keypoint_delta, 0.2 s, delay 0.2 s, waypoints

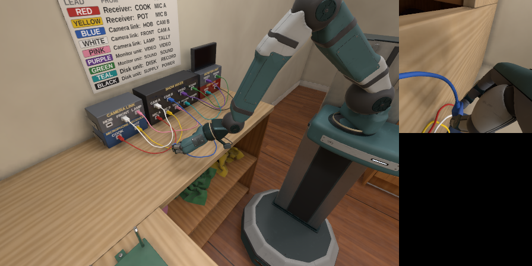R -86 486 538, -64 54 55, -65 0 -76, 6, tips 15 33 125, 16 63 125, 7 44 67. Base. Camera 540, 0 62 79, 100 0 0

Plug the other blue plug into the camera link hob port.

R464417504496502495503502504t501513496i502488496m500500496 B500500500
